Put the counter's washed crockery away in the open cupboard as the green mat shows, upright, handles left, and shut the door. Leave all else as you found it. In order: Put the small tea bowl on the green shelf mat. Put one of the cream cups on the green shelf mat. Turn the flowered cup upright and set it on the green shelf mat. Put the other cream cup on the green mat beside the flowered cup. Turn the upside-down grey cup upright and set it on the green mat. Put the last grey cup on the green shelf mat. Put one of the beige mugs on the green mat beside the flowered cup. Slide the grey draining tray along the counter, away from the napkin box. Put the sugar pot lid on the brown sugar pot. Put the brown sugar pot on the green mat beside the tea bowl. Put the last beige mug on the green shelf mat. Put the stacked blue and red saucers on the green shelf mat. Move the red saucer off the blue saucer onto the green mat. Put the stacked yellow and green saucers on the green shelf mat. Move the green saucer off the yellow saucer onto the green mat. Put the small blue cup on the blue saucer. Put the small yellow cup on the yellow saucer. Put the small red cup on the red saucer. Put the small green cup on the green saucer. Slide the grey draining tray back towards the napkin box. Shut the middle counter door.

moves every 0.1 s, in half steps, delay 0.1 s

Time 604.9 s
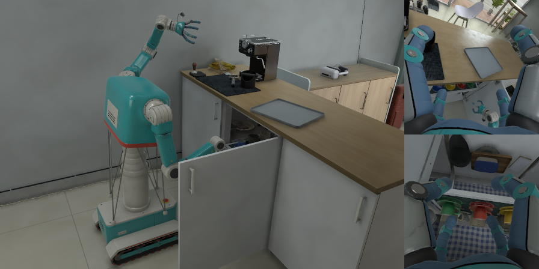C526 R557766694555580524508466594068t500459623i541500623m500541623r459500623e468749649 L493596800597524498523405478120t500567623i566500623m500434623r433500623e415636842

R506422586523484500500e562484507
R500406598525480500500e574478510
R490396605526478502500e582468510
R478388606526476505500e591458513
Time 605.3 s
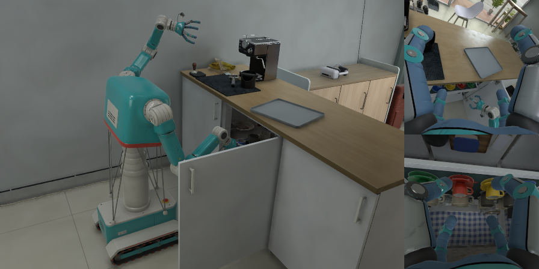C526 R558750712552574542498452587068t500459623i541500623m500541623r459500623e481745650 L493596800597524499523405478120t500567623i566500623m500434623r433500623e415636842

R464386601521472510500e594450513
R449384593517470511500e599438515
R436386580510470513500e599426515
R428396563503470514500e595414514
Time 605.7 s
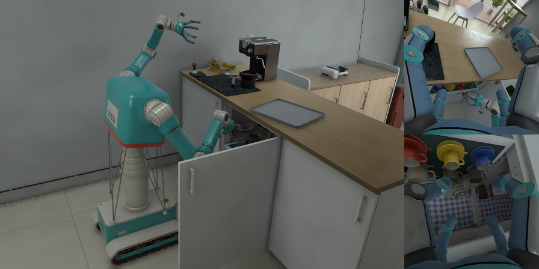C526 R551726735537569563485438577068t500459623i541500623m500541623r459500623e502734653 L493596800597524499523405478120t500567623i566500623m500434623r433500623e415636842

R423406545495472514500e588404513
R423416525486476514500e581394511
R425426506480482514500e574388507
R430438488476488513500e562386502
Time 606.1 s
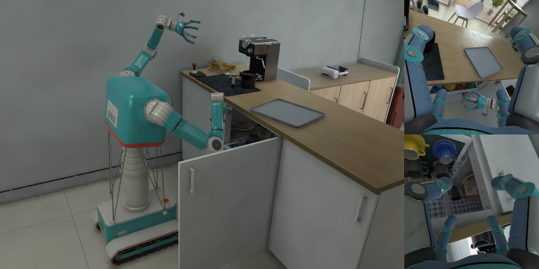C526 R534706746517574565477439575068t500459623i541500623m500541623r459500623e521714656 L493596800597524498523405478120t500567623i566500623m500434623r433500623e415636842

R440446473472494512500e551384499
R450450460468500510500e540382497
R458454451466506509500e530386492
R465456447468510508500e518392490
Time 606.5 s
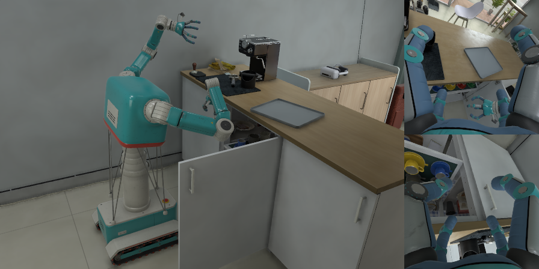C526 R521695741507587549478453585068t500459623i541500623m500541623r459500623e532689656 L493596800597524499523405478120t500567623i566500623m500434623r433500623e415636842

R471460444469514506500e511402483
R476462444472516503500e504410482
R481464445475518503500e498418482
R484466448477518503500e495434482
